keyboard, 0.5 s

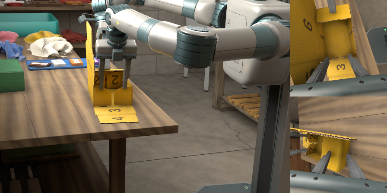R -133 464 1783, 10 87 -49, -17 50 85, 55. L -93 467 1579, -8 95 31, 98 1 21, 69. Base. Camera 549, 1 30 95, 100 -3 0

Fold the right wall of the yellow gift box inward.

R> f22 i11 j2 x17
